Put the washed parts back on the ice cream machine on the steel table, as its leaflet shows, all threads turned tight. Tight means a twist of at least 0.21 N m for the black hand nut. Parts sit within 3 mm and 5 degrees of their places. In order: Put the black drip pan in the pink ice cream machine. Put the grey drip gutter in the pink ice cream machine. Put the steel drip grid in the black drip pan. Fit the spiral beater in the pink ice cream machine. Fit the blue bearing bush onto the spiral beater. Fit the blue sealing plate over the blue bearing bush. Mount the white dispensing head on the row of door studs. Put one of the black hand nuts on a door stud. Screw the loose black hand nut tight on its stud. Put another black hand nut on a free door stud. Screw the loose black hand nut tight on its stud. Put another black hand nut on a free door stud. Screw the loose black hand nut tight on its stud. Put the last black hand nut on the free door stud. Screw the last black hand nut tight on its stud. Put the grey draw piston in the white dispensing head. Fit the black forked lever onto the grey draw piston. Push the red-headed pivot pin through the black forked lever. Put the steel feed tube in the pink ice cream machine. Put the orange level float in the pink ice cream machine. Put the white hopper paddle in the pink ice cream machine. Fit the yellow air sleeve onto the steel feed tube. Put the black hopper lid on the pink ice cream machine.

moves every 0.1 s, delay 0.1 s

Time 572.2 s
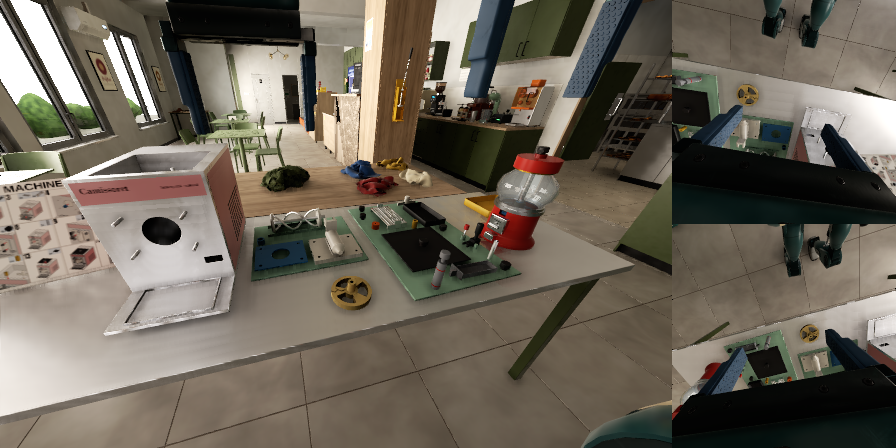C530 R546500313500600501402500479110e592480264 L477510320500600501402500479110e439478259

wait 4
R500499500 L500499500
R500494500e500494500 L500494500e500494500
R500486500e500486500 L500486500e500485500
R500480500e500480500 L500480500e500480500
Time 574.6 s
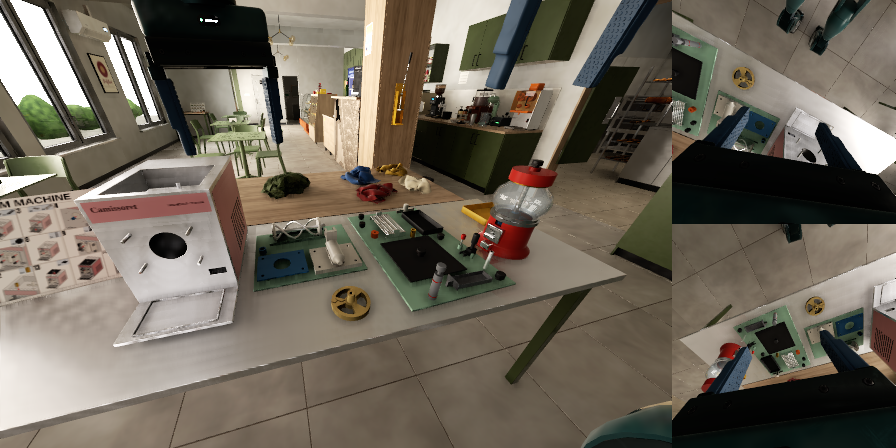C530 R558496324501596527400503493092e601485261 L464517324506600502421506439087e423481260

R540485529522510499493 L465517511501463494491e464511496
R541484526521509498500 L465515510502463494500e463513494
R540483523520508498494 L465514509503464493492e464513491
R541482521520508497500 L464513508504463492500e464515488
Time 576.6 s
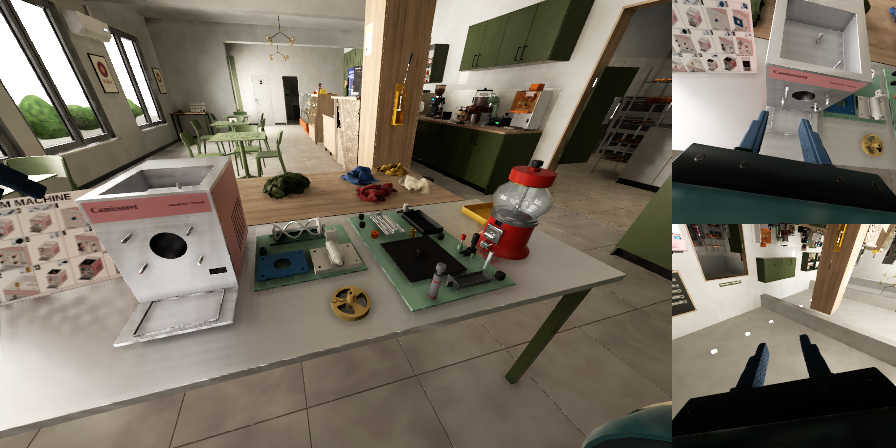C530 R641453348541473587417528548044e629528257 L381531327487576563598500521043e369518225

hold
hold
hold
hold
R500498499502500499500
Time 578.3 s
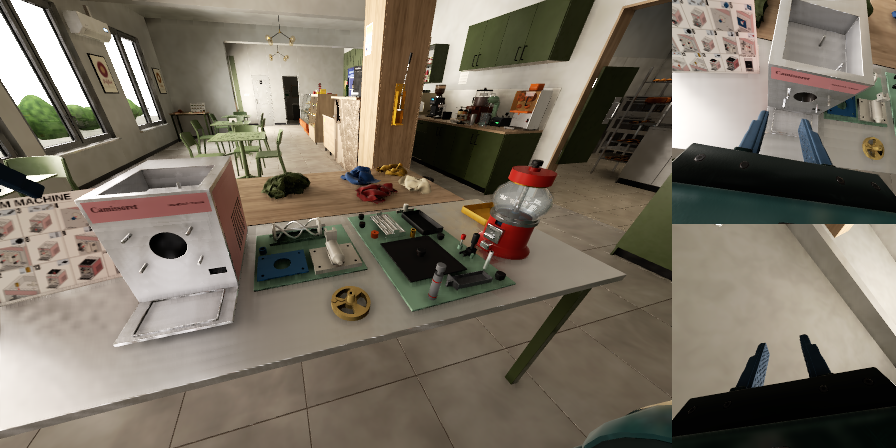C530 R621437341499422562442551563044e629541263 L381532327487576563598500520043e369518225

R432510499509495465500e496511514 Le501499500
R426520501507494464500e496511517
R419531505505494460500e494509520
R419543510502495458500e492506521 Le500500500
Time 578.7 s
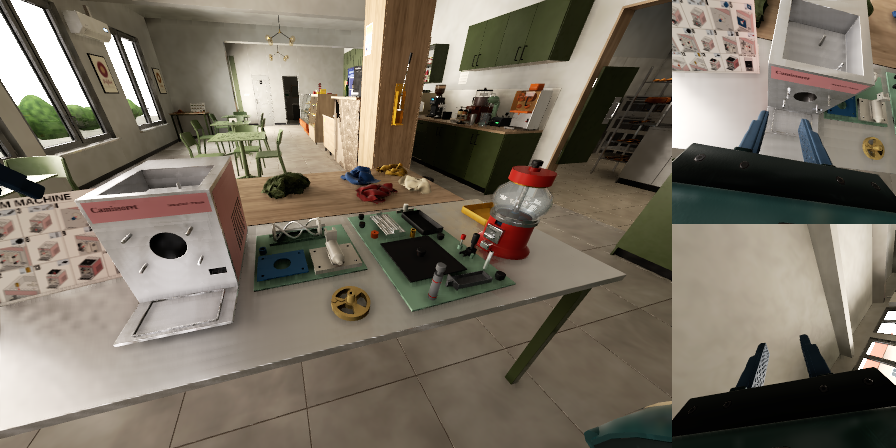C530 R589446341453429552470568567044e627546270 L381532327487576563598500520043e369518225

R425552513500497458500e493504520
R434562517497499457500e492502520
R444572521495501456500e491500520
R457576523494502457500e491499519
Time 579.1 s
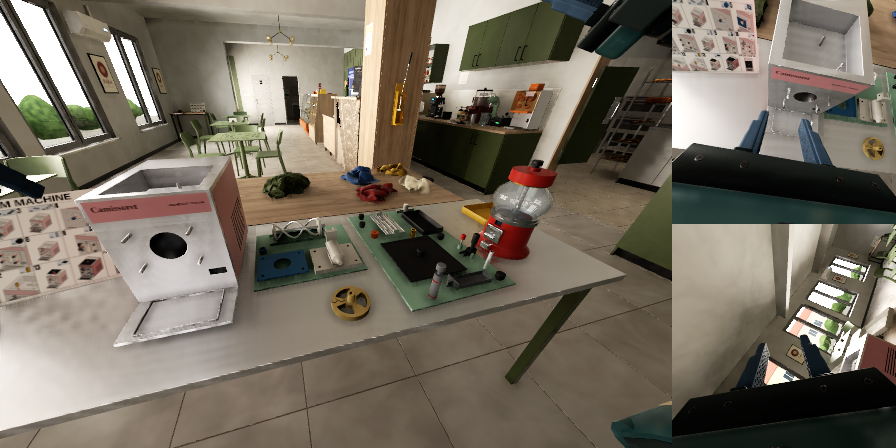C530 R560472349420474553517575563044e623546278 L381531327487576563598500520043e369518225

R470577524493504458500e492498516
R483575523492506459500e491496517
R495569520492508462500e490497516
R505561517492509464500
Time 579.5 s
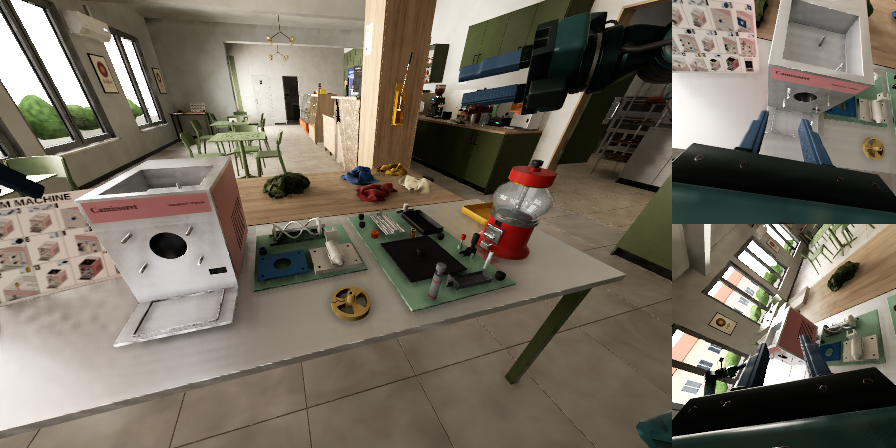C530 R552505359426530560564556552044e619545285 L381531327487576563598500520043e369518225

R512552514492509467500
R516542511493509471500
R518533509494510474500
R519525506495510477500
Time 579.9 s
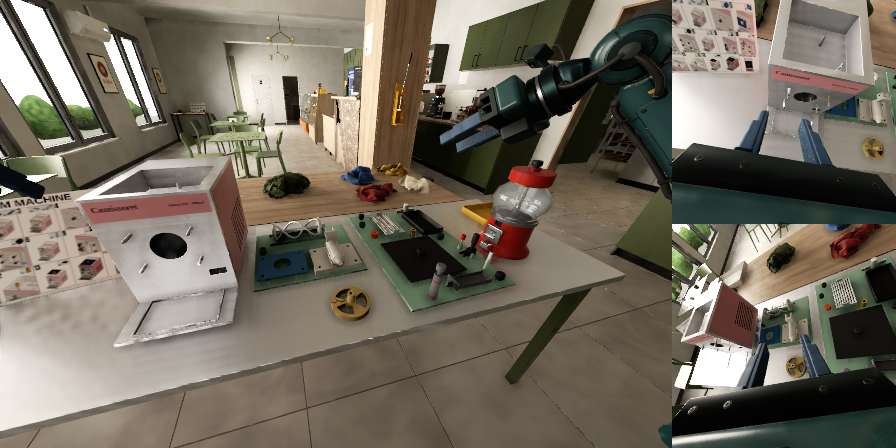C530 R559526365460566564591522534044e616543290 L381532327487576563598500520043e369518225

R519518503495509481500
R517513502496508484500
R513509501497507488500e495499506
R510506501498505491500e495500506
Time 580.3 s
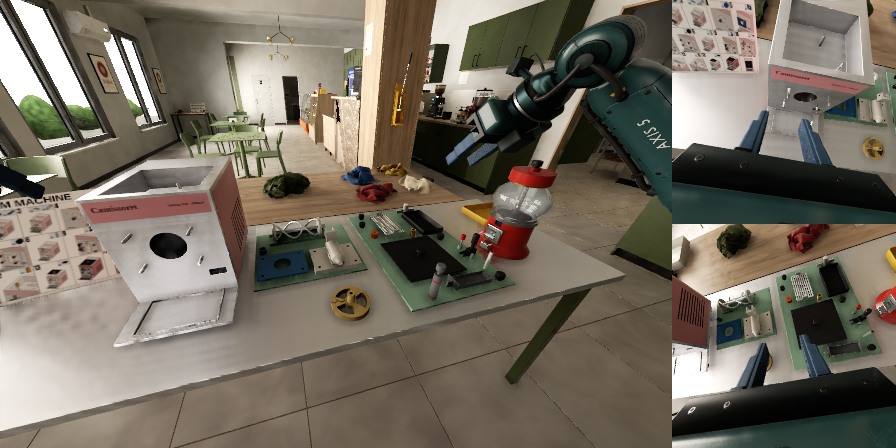C530 R566531366483576563597503522044e614541293 L381531327487576563598500520043e369518225

R506503500499503495500
R503501500500501498500
hold
hold
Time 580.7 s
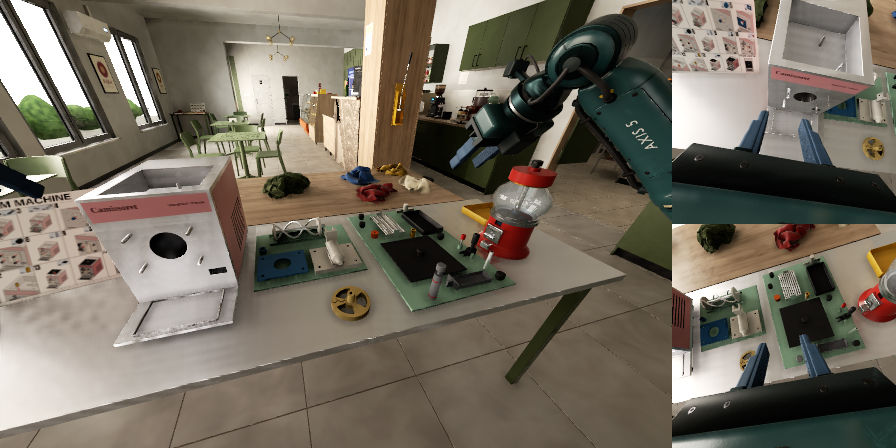C530 R567531366487577563598500521044e613541294 L381531327487576563598500520043e369518225

hold
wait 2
R506522510501514500497
R513545520501529499495
R515555523501533499500
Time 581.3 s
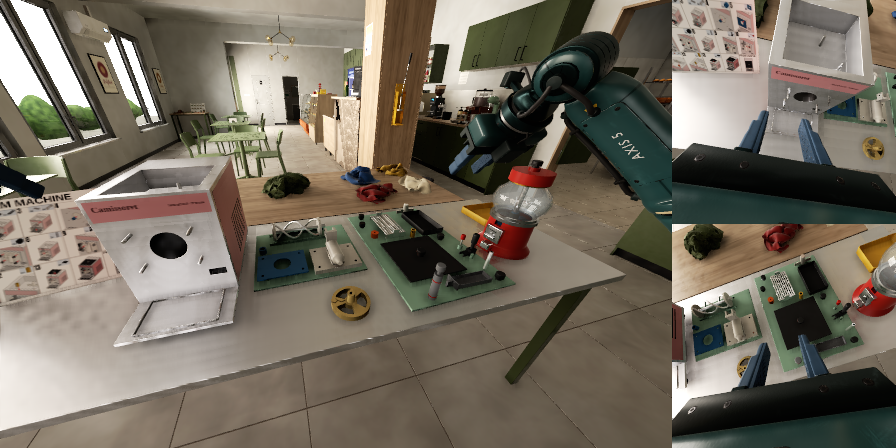C530 R571544371505576565600499493039e613544294 L381531327487576563598500520043e369518225

R515554522502533499500
R515552521503533498500
R515552520502534498496
R514552520502533499500
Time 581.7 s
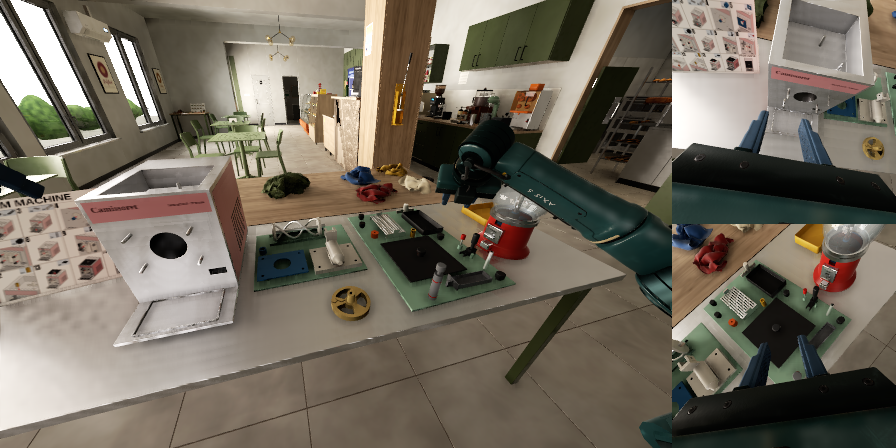C530 R578567381538574556584498445035e607552299 L381531327487576563598500520043e369518225

R514554519502533499497e474515520
R514554518502534499500e471504522
R513552518502533499500e467497523
R512547516502530499500e463496524
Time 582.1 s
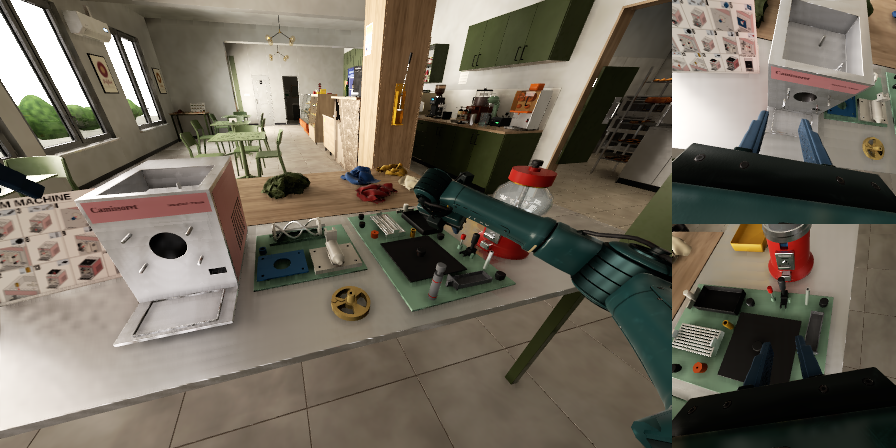C530 R583588388560572535552499415032e595555309 L381531327487576563598500520043e369518225

R510541514502527499500e458503522
R507531511502521499500
R503515505501510500497
R501503501500503501497
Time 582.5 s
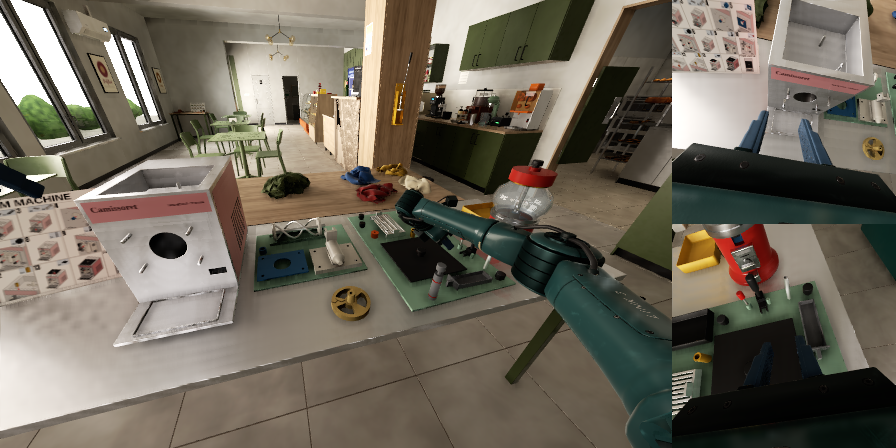C530 R586601392569570517524500403029e580557315 L381532327487576563598500520043e369518225

R500499500
R499500500500499500500
hold
hold
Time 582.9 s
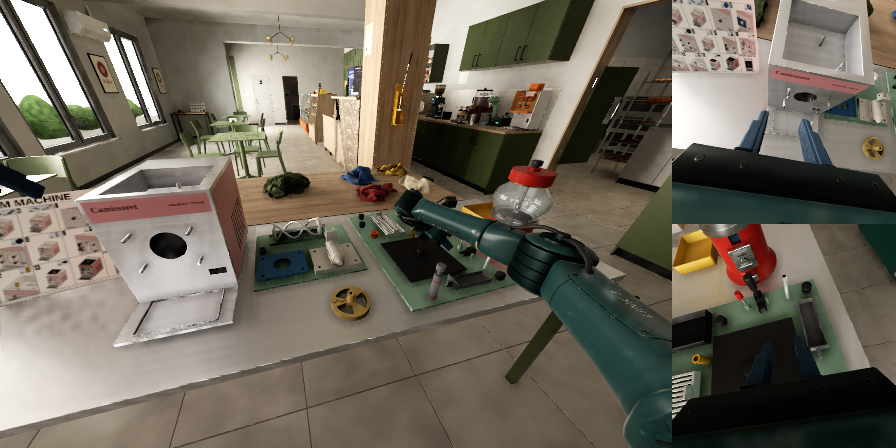C530 R586601392569571518524501403029e580557315 L381531327487576563598500520043e369518225

hold
hold
B506497501
B517493502
B529487503
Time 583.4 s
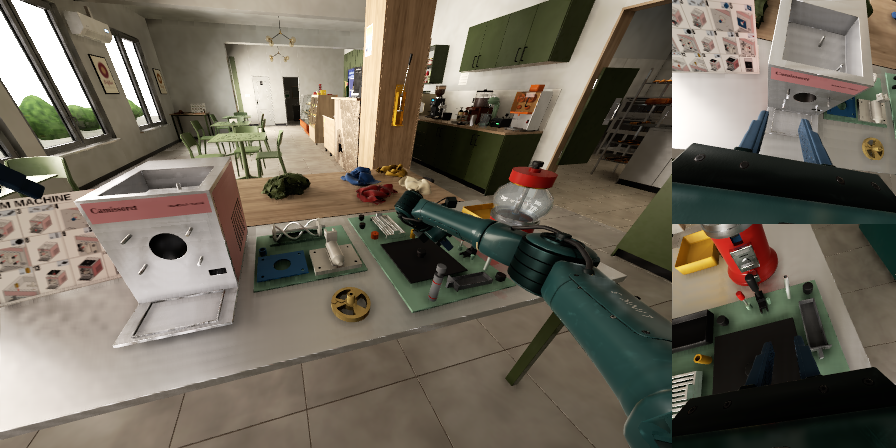C530 R586601393569571518524501403029e581557316 L381531327487576563598500520043e369518226

B540482504
B548479505
B554477506
B556475507
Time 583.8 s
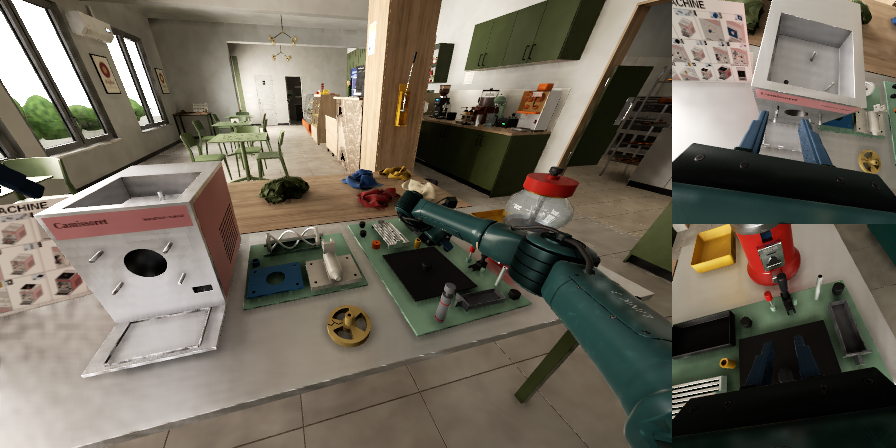C530 R586601392569571518524501403029e580557312 L381531327487576563598500520043e369518222

B555476506
B549478505
B542481505
B532486504
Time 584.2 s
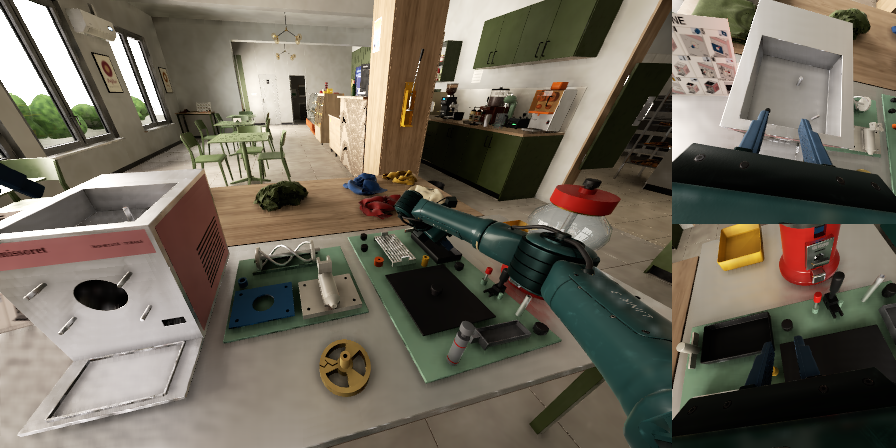C530 R586601392568571517524500403029e580557315 L381532327487577563598500520043e369518224

B521491502
hold
R500498499
hold
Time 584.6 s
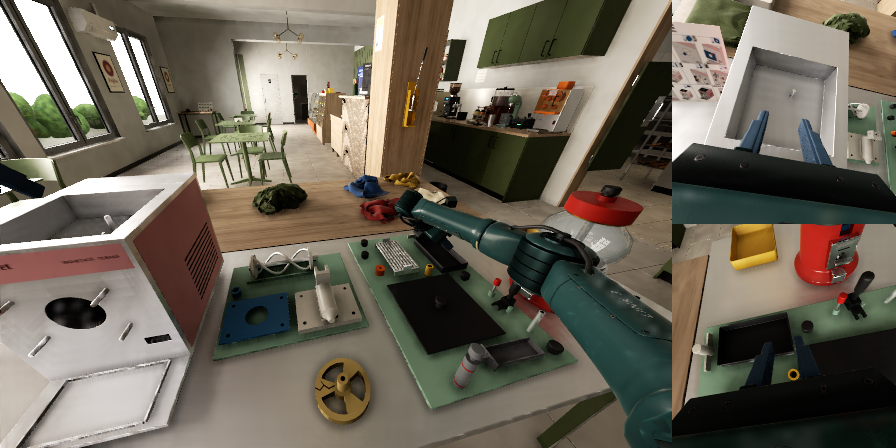C530 R586601392568571517524500403029e580557315 L381531327487577563598500520043e369518225

hold
hold
hold
hold
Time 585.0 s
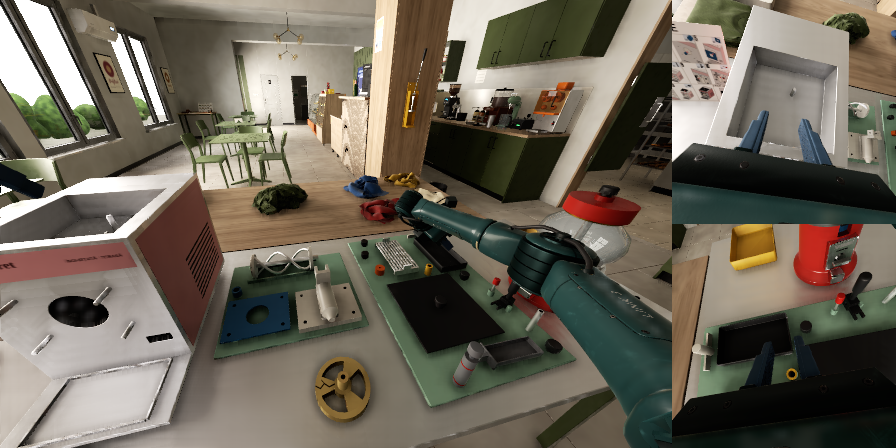C530 R586601392568571518524501403029e580557315 L381531327487576563598500520043e369518225

hold
hold
R504513502
R508527503
R510533504
